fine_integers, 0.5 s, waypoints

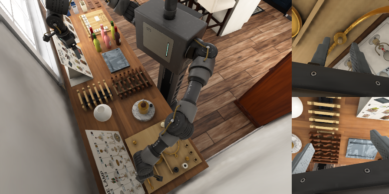R 483 -344 419, 0 0 -100, 0 -100 0, 110. L 641 392 53, 0 0 -100, 99 14 0, 40. Base. Camera 678 430 1079, -36 -33 -87, -69 72 0
48256,-34445,41874,-31412,14,2,11000,64135,39246,5268,-20628,-23672,38,3997,0,0,0

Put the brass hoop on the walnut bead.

48288,-34462,41853,-31407,16,5,11000,64171,39247,2287,-20629,-23670,14,3997,-2,2,1
